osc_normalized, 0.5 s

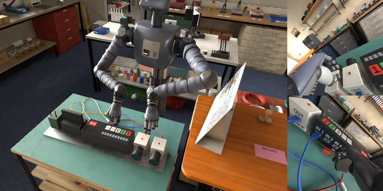R 497 -48 41, 1 0 -100, 99 14 1, 0, tips 33 78 95, 29 110 122, 5 40 64, -10 37 59, -22 37 55. L 566 206 160, 31 13 -94, -87 -36 -34, 16, tips 15 -32 124, 24 -62 125, 6 -63 125, -10 -40 66, -21 -39 60. Base. Camera 1264 497 979, -72 -34 -60, -45 89 4

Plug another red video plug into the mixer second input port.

[-0.007, 0.012, -0.163, 0.000, 0.000, 0.000, 1.00, 0.000, 0.000, 0.000, 0.000, 0.000, 0.000, 0.000, 0.000, 0.000, 0.000, 0.000, 0.000, 0.000, 0.000, 0.000, 0.000, 0.000, 0.000, 0.000, 0.000, 0.000, 0.67, 0.000, 0.000, 0.000, 0.000, 0.000, 0.000, 0.000, 0.000, 0.000, 0.000, 0.000, 0.000, 0.000, 0.000, 0.000, 0.000, 0.000, 0.000]
